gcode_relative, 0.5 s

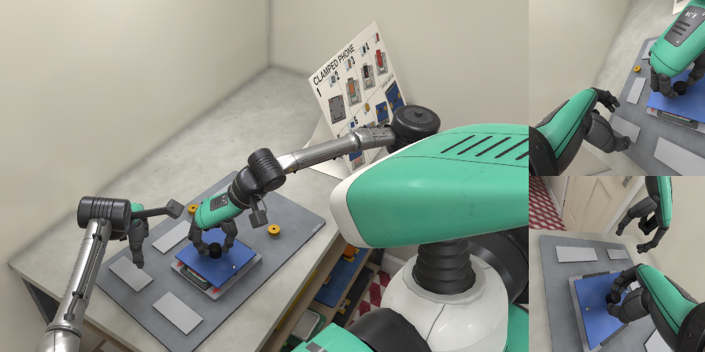R 508 88 64, 3 1 -100, 61 79 2, 24, tips 15 27 124, 24 66 125, 6 66 126, -10 43 56, -22 42 51. L 568 220 111, 0 0 -100, -86 50 0, 60, tips 15 -10 124, 23 -87 125, 6 -82 125, -10 -40 66, -21 -39 60. Base. Camera -58 425 795, 59 -49 -64, -65 -76 -1

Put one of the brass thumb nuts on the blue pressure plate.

T1 G91 G1 X-1.9 Y-10.8 Z48.0 A-0.7 B0.9 C-0.5 S33.9
T1 M100 (thumb) 0.0 -4.3 0.0
T1 M100 (index) 0.0 4.0 0.0
T1 M100 (middle) 0.0 3.6 -1.0
T1 M100 (ring) 0.2 -1.7 8.1
T1 M100 (little) -0.5 -1.0 6.4
T2 G91 G1 X0.0 Y0.0 Z0.0 A0.0 B0.0 C0.0 S40.9
T2 M100 (thumb) 0.0 -2.2 0.0
T2 M100 (index) 0.0 8.6 -0.2
T2 M100 (middle) 0.0 3.5 0.0
